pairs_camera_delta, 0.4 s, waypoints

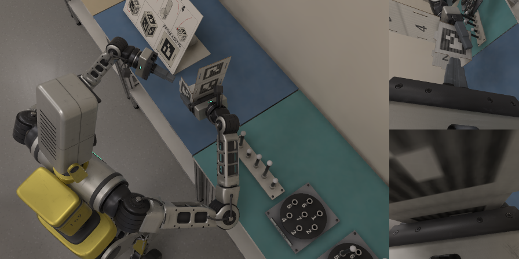R 4 -132 1402, -47 -56 68, 87 -39 29, 92. L -80 -176 1374, 87 48 5, -28 41 87, 0. Camera 2265, -2 -42 -91

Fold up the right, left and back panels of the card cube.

R: position x=+20 y=+36 z=+91 rotation rx=-1.1 ry=+10.2 rz=+10.1 grip=-1 | L: position x=-4 y=+37 z=-4 rotation rx=+3.7 ry=-8.4 rz=-6.4 grip=+1
